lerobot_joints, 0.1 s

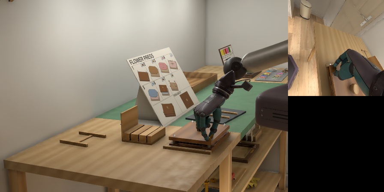R joints 75 89 71 120 -77 41 -37, 401 18 54, -1 -1 -100, 32 95 -1, 1, tips 6 35 123, 17 57 125, 6 44 68, -9 40 60, -21 39 54. Torso joints 794. Base. Camera -477 1111 505, 72 -66 -22, -68 -73 -4
{"j1.pos": 74.5, "j2.pos": 89.2, "j3.pos": 70.7, "j4.pos": 120.4, "j5.pos": -77.2, "j6.pos": 41.4, "j7.pos": -36.6, "grip.pos": 1, "thumb_x.pos": 6.3, "thumb_y.pos": 34.9, "thumb_z.pos": 123.4, "index_x.pos": 16.7, "index_y.pos": 57.2, "index_z.pos": 124.8, "middle_x.pos": 6.2, "middle_y.pos": 43.9, "middle_z.pos": 67.7, "ring_x.pos": -9.3, "ring_y.pos": 39.8, "ring_z.pos": 59.9, "little_x.pos": -20.6, "little_y.pos": 39.2, "little_z.pos": 54.1, "t1.pos": 793.9, "forward.pos": 0.0, "left.pos": 0.0, "turn_left.pos": 0.0}

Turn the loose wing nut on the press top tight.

{"j1.pos": 76.0, "j2.pos": 84.6, "j3.pos": 67.4, "j4.pos": 128.0, "j5.pos": -101.8, "j6.pos": 32.1, "j7.pos": 3.2, "grip.pos": 0, "thumb_x.pos": 15.8, "thumb_y.pos": 46.2, "thumb_z.pos": 121.1, "index_x.pos": 17.3, "index_y.pos": 48.0, "index_z.pos": 122.0, "middle_x.pos": 6.2, "middle_y.pos": 43.9, "middle_z.pos": 64.7, "ring_x.pos": -10.3, "ring_y.pos": 40.8, "ring_z.pos": 56.9, "little_x.pos": -20.6, "little_y.pos": 40.2, "little_z.pos": 52.1, "t1.pos": 789.5, "forward.pos": 0.1, "left.pos": 0.0, "turn_left.pos": 0.0}
